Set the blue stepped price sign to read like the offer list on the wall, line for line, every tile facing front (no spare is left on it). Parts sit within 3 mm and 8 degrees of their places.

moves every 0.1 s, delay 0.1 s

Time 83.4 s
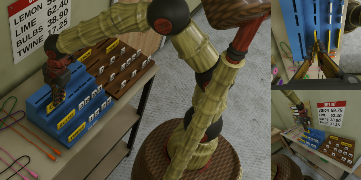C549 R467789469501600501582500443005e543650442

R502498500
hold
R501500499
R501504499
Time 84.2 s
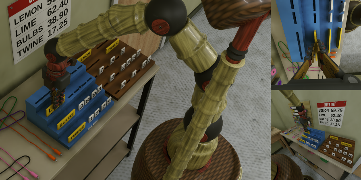C549 R467792468500600500582500443005e542652442

R501503500
hold
hold
R501500500500500500512
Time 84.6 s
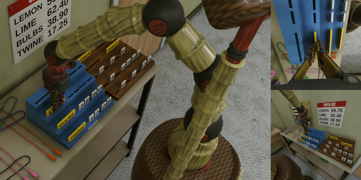C549 R467794468500600500582500443005e540653443

R501499500
hold
hold
hold
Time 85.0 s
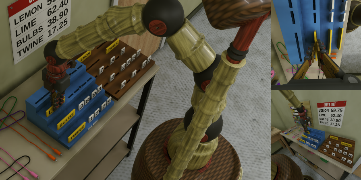C549 R467794469500600500582500443008e540653443

hold
R502493500
R502483500
R505477504
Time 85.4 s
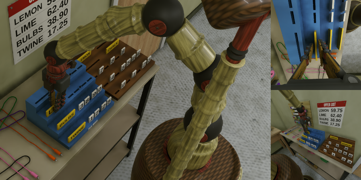C549 R467794468500600500582500443018e540652443

R513479513
R521486523
R527491532
R532495538
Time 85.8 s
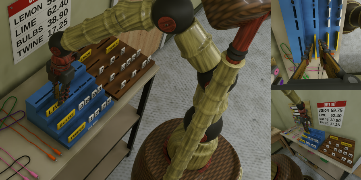C549 R472787473500600500582500443018e547649443

R536499542
R538502544
R539505544
R539506544
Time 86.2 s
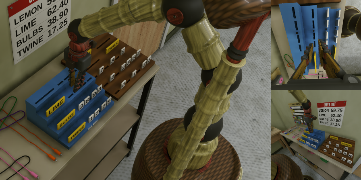C549 R485786491499600499582500443018e553647449

R538507545
R538508545
R538509544
R538510544
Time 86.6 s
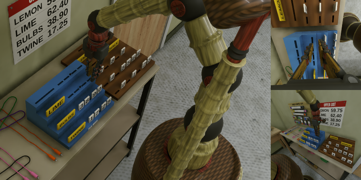C549 R501790509499600499582500443018e558648457

R538510544
R538511545
R538511545
R538511544
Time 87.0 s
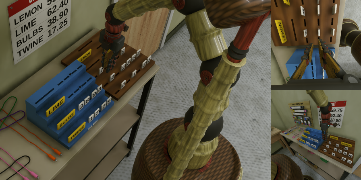C549 R516794527499600499582500443018e561651467

R538512544
R537512543
R536511542
R534510539
